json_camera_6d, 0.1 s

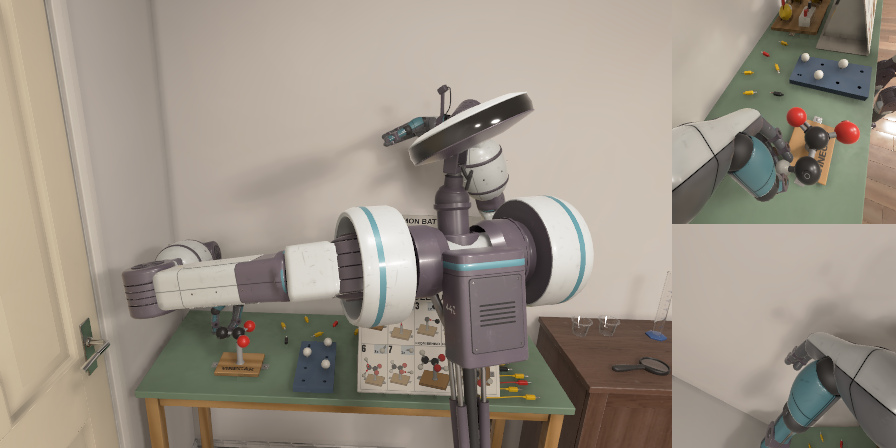R 165 -266 1463, -93 34 13, 7 -19 98, 119, tips 21 -14 152, 30 130 154, 6 130 155. L -368 345 1518, -20 96 -18, -67 -27 -69, 13, tips 12 -40 152, 34 -73 153, 8 -75 154. Base. Camera 926, 1 -95 -32
{"right": {"position": [0.165, -0.266, 1.463], "rotation": [-0.362, -0.919, -0.157, 0.068, -0.194, 0.979], "gripper": 0.119, "thumb": [0.021, -0.014, 0.152], "index": [0.030, 0.130, 0.154], "middle": [0.006, 0.130, 0.155]}, "left": {"position": [-0.368, 0.345, 1.518], "rotation": [0.716, 0.016, -0.698, -0.669, -0.270, -0.692], "gripper": 0.013, "thumb": [0.012, -0.040, 0.152], "index": [0.034, -0.073, 0.153], "middle": [0.008, -0.075, 0.154]}, "base": [0.000, 0.000, 0.000]}

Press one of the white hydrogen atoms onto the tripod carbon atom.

{"right": {"position": [0.168, -0.266, 1.460], "rotation": [-0.360, -0.919, -0.159, 0.069, -0.196, 0.978], "gripper": 0.119, "thumb": [0.021, -0.014, 0.152], "index": [0.030, 0.130, 0.154], "middle": [0.006, 0.130, 0.155]}, "left": {"position": [-0.365, 0.344, 1.515], "rotation": [0.712, 0.008, -0.702, -0.674, -0.271, -0.687], "gripper": 0.000, "thumb": [0.024, -0.073, 0.139], "index": [0.031, -0.059, 0.149], "middle": [0.008, -0.058, 0.146]}, "base": [0.000, 0.000, 0.000]}
